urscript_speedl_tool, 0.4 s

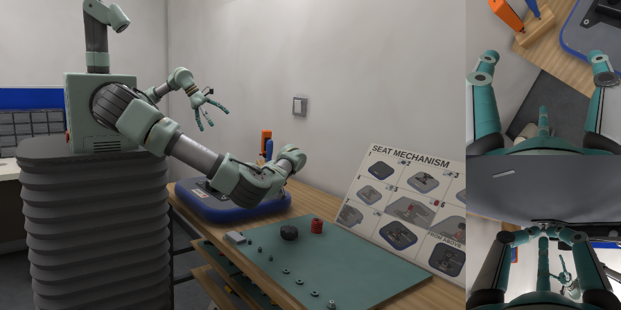R 126 398 1197, -29 59 75, -92 -40 -4, 11, tips 0 -14 146, 12 7 146, -10 6 146. L -83 213 1503, 59 81 -3, -4 -1 -100, 142, tips 0 82 147, 71 -41 147, -71 -41 147. Base. Camera 479, 1 24 97, 100 -3 0

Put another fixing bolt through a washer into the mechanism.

speedl(in_tool([0.002, -0.001, 0.003, 0.00, 0.00, 0.00]), a=5) # right
rq_move(238) # right
set_thumb([0.000, 0.000, 0.000]) # right
set_index([0.000, 0.000, 0.000]) # right
set_middle([0.000, 0.000, 0.000]) # right
speedl(in_tool([0.000, 0.000, 0.000, 0.00, 0.00, 0.00]), a=5) # left
rq_move(0) # left
set_thumb([0.000, 0.000, 0.000]) # left
set_index([0.000, 0.000, 0.000]) # left
set_middle([0.000, 0.000, 0.000]) # left
set_base([0.000, 0.000, 0.000])
